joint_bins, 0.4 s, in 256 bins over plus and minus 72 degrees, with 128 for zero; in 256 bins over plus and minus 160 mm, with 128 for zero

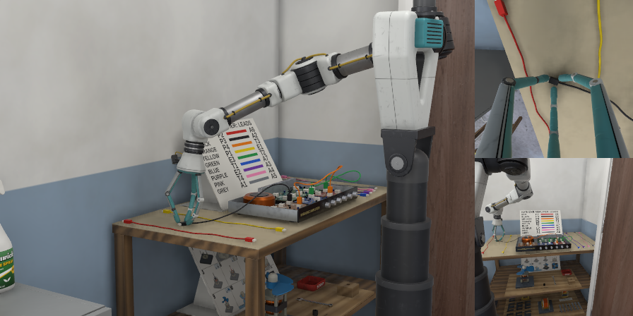R joints 76 8 -106 65 83 -59 -167, 667 49 857, 9 12 -99, -65 -74 -15, 24, tips 0 -18 199, 16 9 199, -16 9 200. Torso joints 496. Base. Camera -606 1649 1345, 55 -82 -15, -83 -56 0

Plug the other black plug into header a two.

127 128 128 128 128 128 128 35 128 128 128 128 128 128 128 128 128 128 128 128 128
